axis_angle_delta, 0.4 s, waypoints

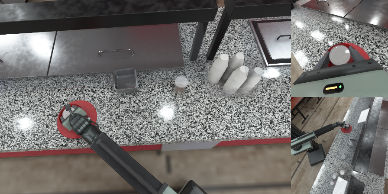R -1 996 80, -4 76 -65, 100 5 1, 72. Camera 39 416 1015, 29 32 -90, 68 -74 -4

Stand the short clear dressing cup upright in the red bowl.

position: 0.0 0.0 -0.7; rotation: 0.88 -0.32 -0.35 0.1; gripper: 6.2
